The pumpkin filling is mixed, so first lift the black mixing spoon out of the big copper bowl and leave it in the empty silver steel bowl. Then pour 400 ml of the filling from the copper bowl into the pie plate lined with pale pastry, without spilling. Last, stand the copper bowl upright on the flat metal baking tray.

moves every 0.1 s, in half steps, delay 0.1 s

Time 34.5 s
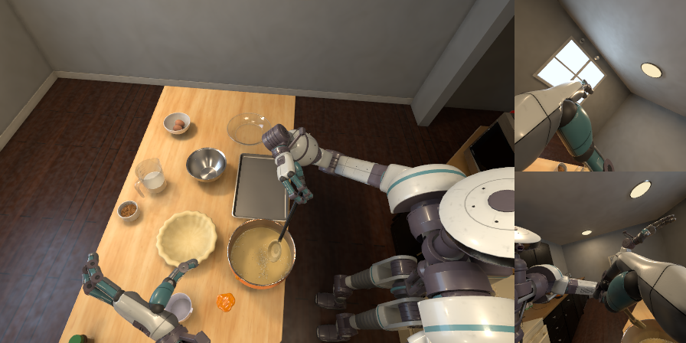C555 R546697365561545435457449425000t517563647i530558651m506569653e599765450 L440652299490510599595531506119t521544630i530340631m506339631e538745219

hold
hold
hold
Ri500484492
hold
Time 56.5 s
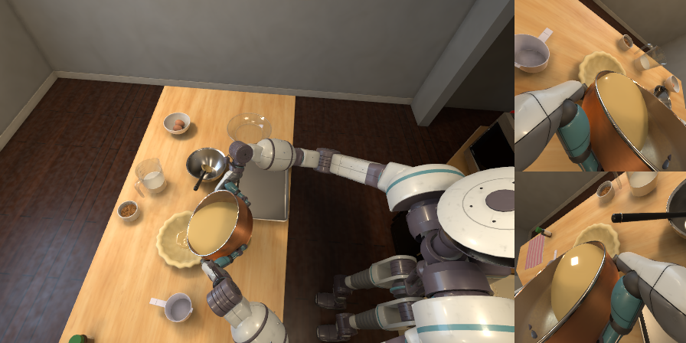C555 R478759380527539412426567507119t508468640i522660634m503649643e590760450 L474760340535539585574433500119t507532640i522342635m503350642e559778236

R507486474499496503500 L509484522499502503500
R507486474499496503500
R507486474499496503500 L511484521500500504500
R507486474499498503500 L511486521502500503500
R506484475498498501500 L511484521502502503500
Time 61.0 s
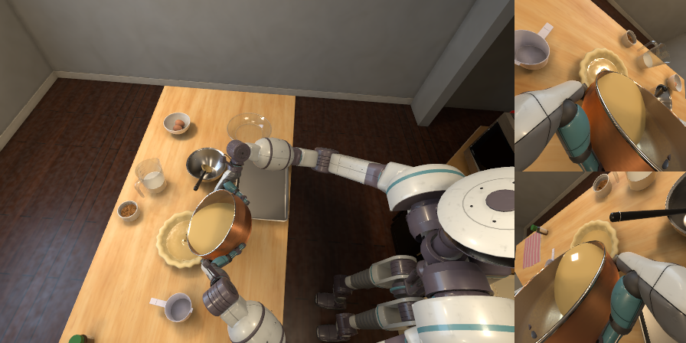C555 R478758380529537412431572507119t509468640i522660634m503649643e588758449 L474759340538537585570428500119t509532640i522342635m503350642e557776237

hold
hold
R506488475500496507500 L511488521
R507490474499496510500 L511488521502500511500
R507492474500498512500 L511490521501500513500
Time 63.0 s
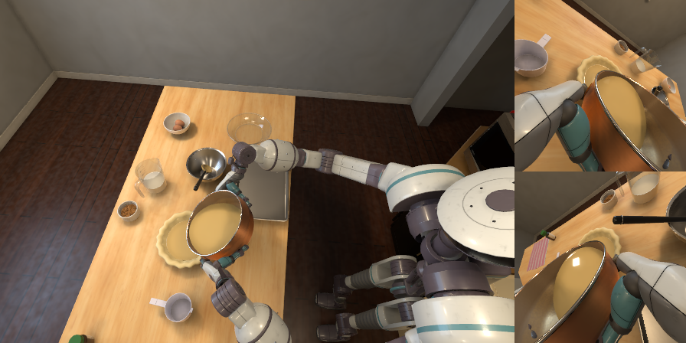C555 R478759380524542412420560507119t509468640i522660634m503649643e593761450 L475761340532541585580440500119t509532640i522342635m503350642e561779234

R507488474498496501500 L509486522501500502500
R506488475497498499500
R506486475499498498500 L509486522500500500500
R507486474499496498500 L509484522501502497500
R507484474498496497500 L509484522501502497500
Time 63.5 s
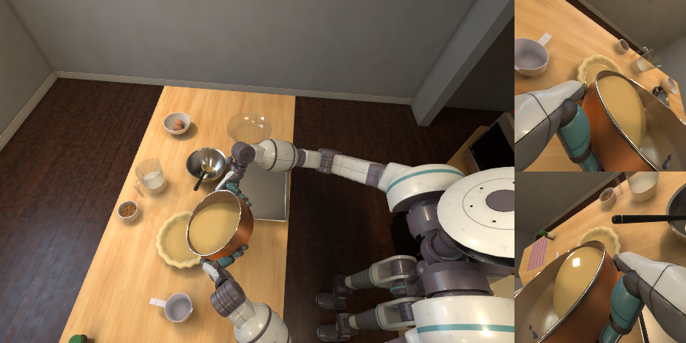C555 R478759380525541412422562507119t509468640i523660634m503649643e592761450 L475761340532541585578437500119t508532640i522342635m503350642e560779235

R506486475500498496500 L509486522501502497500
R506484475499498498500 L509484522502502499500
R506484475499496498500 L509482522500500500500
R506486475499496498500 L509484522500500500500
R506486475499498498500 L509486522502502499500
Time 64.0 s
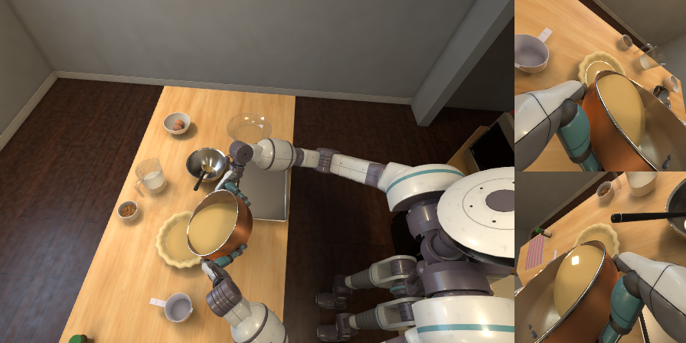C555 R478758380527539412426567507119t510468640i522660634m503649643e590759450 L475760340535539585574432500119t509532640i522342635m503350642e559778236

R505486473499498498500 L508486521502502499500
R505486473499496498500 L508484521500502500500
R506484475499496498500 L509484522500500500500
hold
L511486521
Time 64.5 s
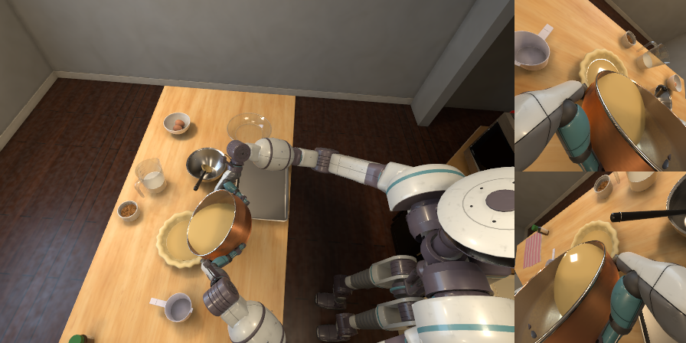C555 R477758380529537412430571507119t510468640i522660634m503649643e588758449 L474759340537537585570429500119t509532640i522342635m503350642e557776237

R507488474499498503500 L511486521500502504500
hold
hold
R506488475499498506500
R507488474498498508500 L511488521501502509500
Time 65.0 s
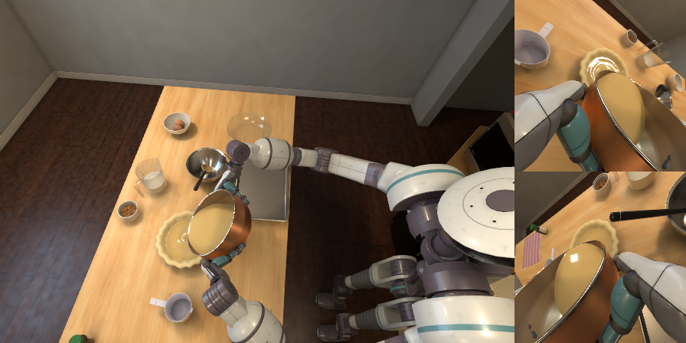C555 R478758380530537412431572507119t510468640i523660634m503649643e587758449 L474759340538536585569428500119t509532640i522342635m503350642e557776237

R507490474499496510500 L511488521501502513500
R509490473500496512500 L511490521501500513500
R509490473500498514500 L511490521502500515500
R510490475500498514500 L514490522502502515500
R508492476500496514500 L514492522501502516500
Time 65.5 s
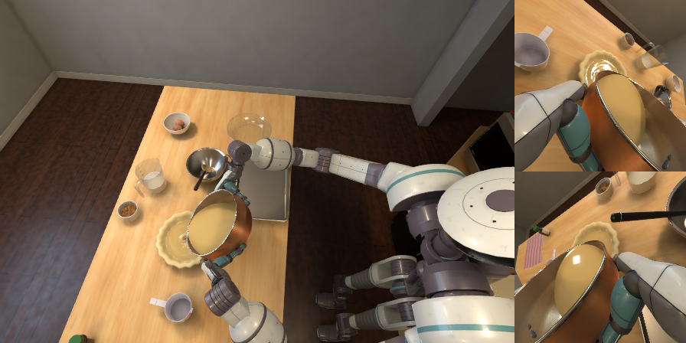C555 R478758380528538412427568507119t510468640i522660634m503649643e589759449 L474760340536538585573432500119t509532640i522342635m503350642e558777236

R508492476500496514500 L512490523501500516500
R507492474500498514500 L511490521502500515500
R507490474499498513500 L511490521503502512500
R507488474499498510500 L509488522502502511500
R507490474500496507500 L509488522501500509500
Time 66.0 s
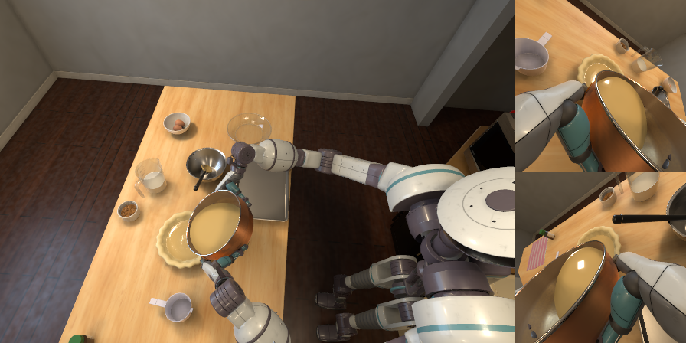C555 R478759380524541412422562507119t510468640i522660634m503649643e593761450 L475761340533541585578438500119t509532640i522342635m503350642e560779235

R507490477500496507500
L511490521
R507488474
hold
hold
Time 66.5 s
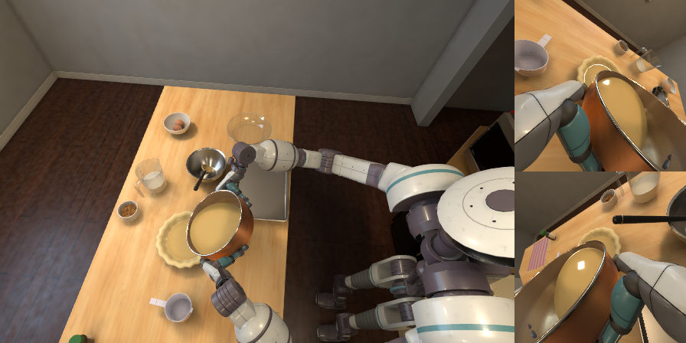C555 R478760380524542412420560507119t510468640i522660634m503649643e593761450 L475761340532542585580439500119t509532640i522342635m503350642e561779234

R510490482 L514488529503500508500
R514492492499496510500 L517490539502500511500
R519494504499496513500 L525492551501500513500
R526494515500496514500 L528492560501500516500
R530498526500494519500 L536496572501500521500
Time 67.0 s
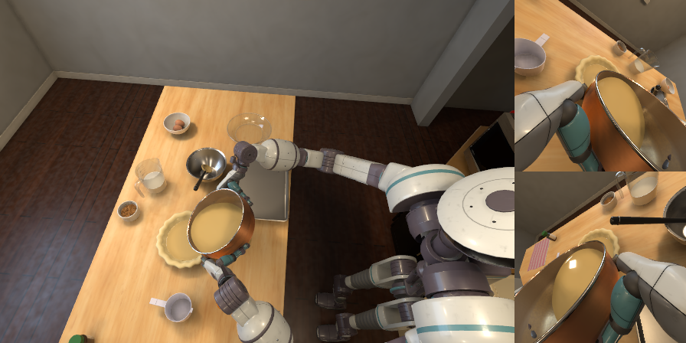C555 R479760383523542412419558507119t510468640i522660634m503649643e596762451 L476762343530542586582442500119t509532640i522342635m503350642e562781235

R534500535499494522500 L542498582500498523500
R538502545499494524500 L546502592500496526500
R541502554498492527500 L548500600502498529500
R543502558498492527500 L550500603502498529500
R545502557499492524500 L550500603503496527500e512514538
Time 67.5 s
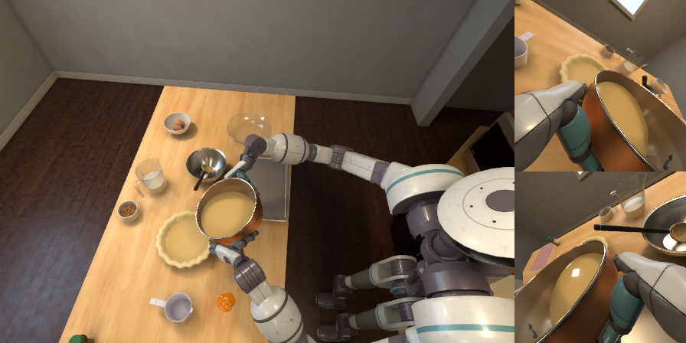C555 R485763399517546413410543505119t509468640i522660634m503649643e610762457 L484765359521547586590457502119t508533640i522342635m503350642e568786242

R547500556500492523500 L551498600501496525500e495500522
R546502554499492522500 L550500599502498522500e482490516
R547502553500492519500 L551500600501498521500e475486520
R548500555499492517500 L551500600502498518500e476488534
R549500556498492515500 L554496601502498518500e496504557
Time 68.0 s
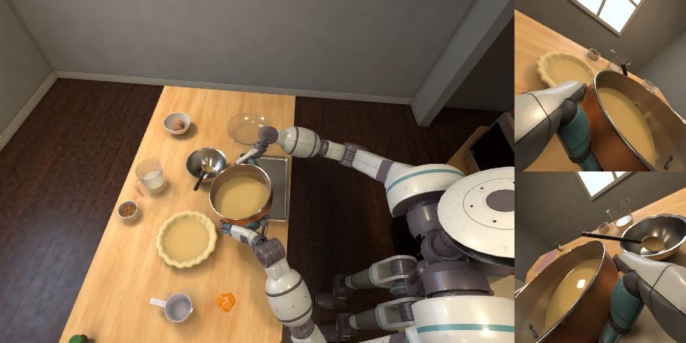C555 R495767420510549413403526503119t509468640i522660633m503650643e627763461 L494768380510550586596474505119t507533640i522342635m503350642e568787246

R550502554500492514500 L553498599502498518500e512518575
R550500554500492514500 L553496599502498518500e520522584
R547500553500492514500 L552496597501500516500e523518585
R544506548500492514500 L547500591501498516500e525516581
R539510539500492512500 L543506584502498515500e526514571
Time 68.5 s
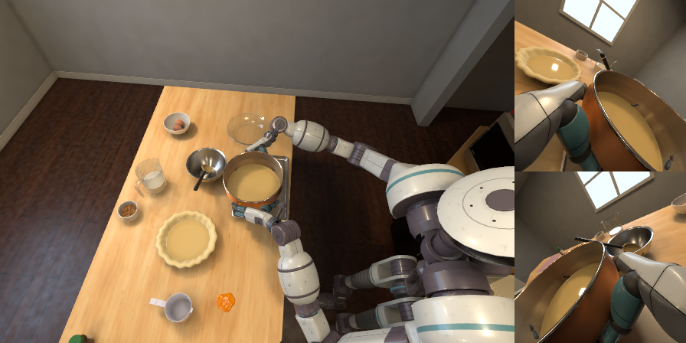C555 R506769441505549413401513502119t508468640i522660633m503650643e638764462 L505771401502551586599486506119t507533640i522342635m503350642e571790259

R534516528501492509500 L536512572502500511500
R528518515500492507500 L528512560501500509500
R521520503500492504500 L522516547503500508500
R516522492500492504500 L516520537501500506500
R511522484 L510518527
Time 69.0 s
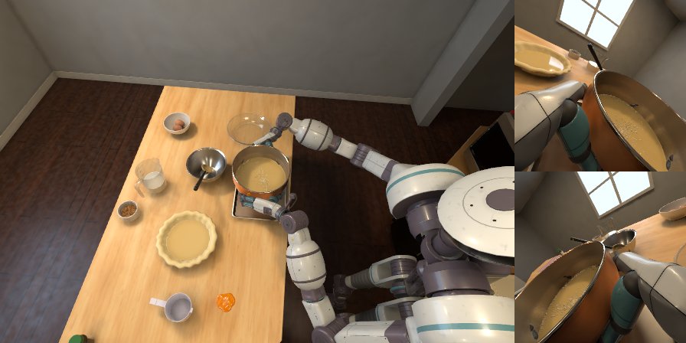C555 R512776454502549413400506501119t508468640i522660633m503650643e641765460 L512778414497551586600494507119t507533640i522342635m503351642e578794269

R507522477 L506514520
R506518475 L504512518e502500511
R506512475 L504506518
R506506475 L503502520
R505506473 L503506520
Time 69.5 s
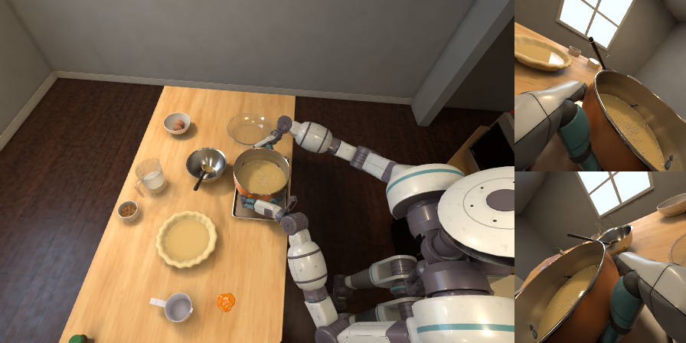C555 R513782455502549413400505501119t508468640i522660633m503650643e641768459 L513784415496550586600495507119t508533640i523342635m504351642e580796268

R505506473 L503506520
R506506472
L504502518
hold
hold
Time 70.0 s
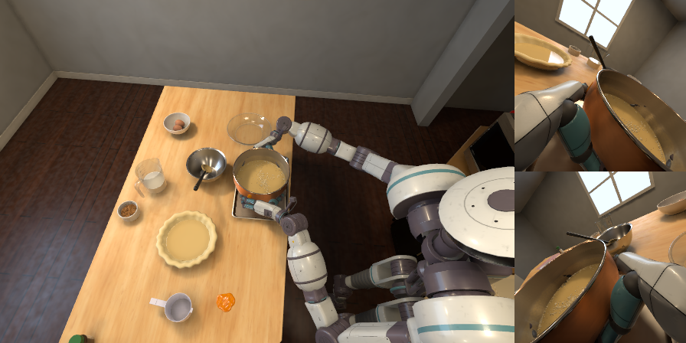C555 R513783455502549413400505500119t512467640i523661633m503650643e641768458 L513785415497550586600495507119t513534640i525342635m505352643e581796268

hold
R503500479 L504498514t507496502i503515509
R504500488t509498500i504486509m502499499 L503498505t507500500i503511506m501499498
R504498500t509493495i504495502m502506493 L505498492t507506495i504503499m501493493
R502496515t507489491i504501497m502511489 L505496478t507509492i504498495m500487489
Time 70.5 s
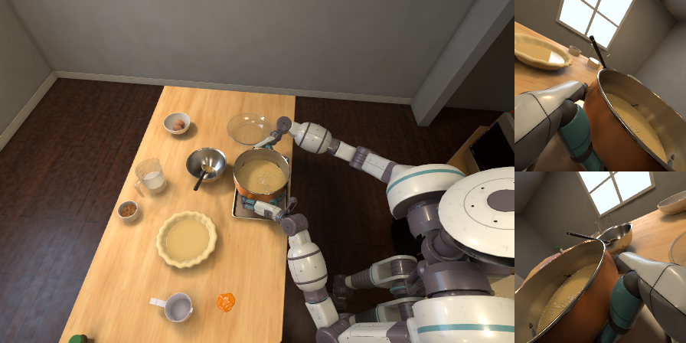C555 R513784455503549413400505500119t514466640i525661633m504649643e640768458 L513786414496550586600495507119t515536639i526343636m505353643e581796268

R501492532t505492492i505501496 L504492465t505507492i503496494e497500464
R500486545t503496494i505501496 L502490454m500494494e496498455
R499480555t501499498i502500499m500502498 L501482445m500498498e496496448
R496468561 L500470439e494494445
R496456569i499500501 L501460433e489492441
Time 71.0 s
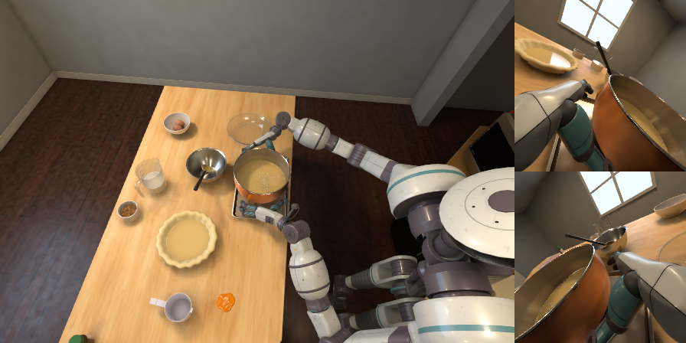C555 R513782464504549413400504498119t522455630i531660630m506660632e636764461 L514784405496550586600496507119t521544630i530340630m506340631e582796259

R498454565502500499500 L504456434e487490442
R499462550 L502462447
R498472534 L500474467
R499488517 L499488484
hold
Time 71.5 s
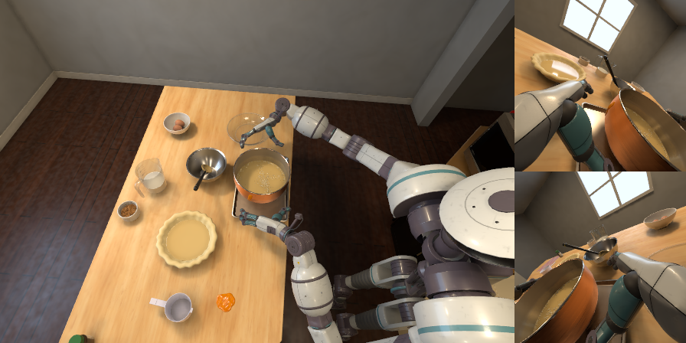C555 R512773478504550413400505498119t522455630i530660631m506660632e630756467 L515775390496550586600495507119t521544630i530340630m506340631e580794247

hold
hold
hold
hold
hold
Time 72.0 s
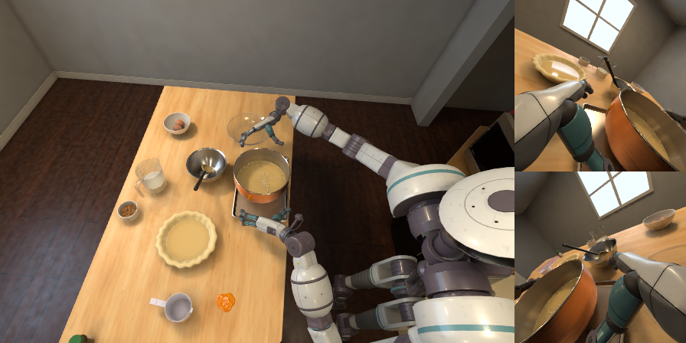C555 R512772479504550414400505498119t522455630i530660631m506660632e630756467 L515774390496550586600495507119t521544630i530340630m506340631e580794246

hold
hold
hold
hold
hold
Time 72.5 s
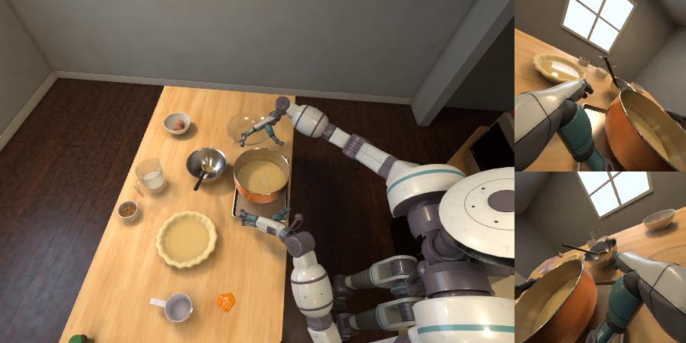C555 R512772479504550414400505498119t522455630i530660631m506660632e630756467 L515774390496550586600496507119t521544630i530340630m506340631e580794246

hold
hold
hold
hold
hold
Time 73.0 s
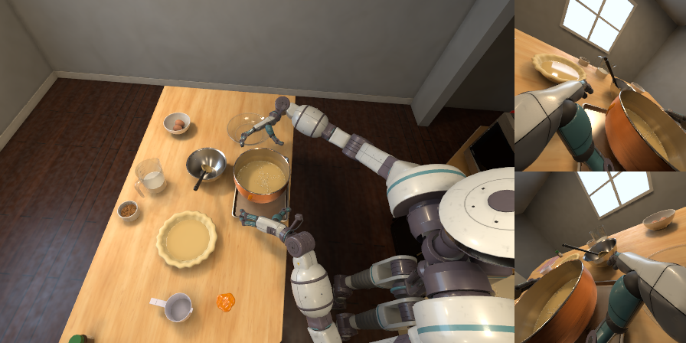C555 R512772479504550414400505498119t522455630i530660631m506660632e630756467 L515774390496550586600496507119t521544630i530340630m506340631e580794246

hold
hold
hold
hold
hold
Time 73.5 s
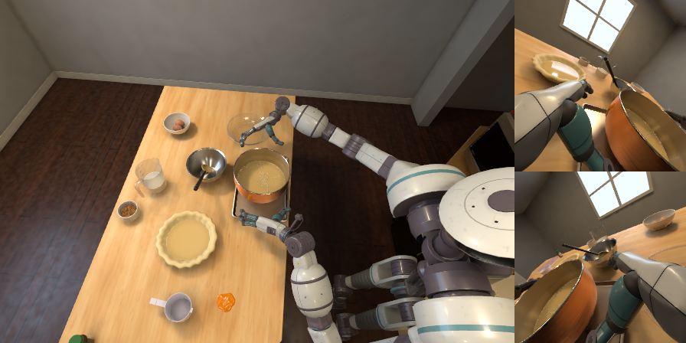C555 R512772479504550414400505498119t522455630i530660631m506660632e630756467 L515774390496550586600496507119t521544630i530340630m506340631e580794246

done
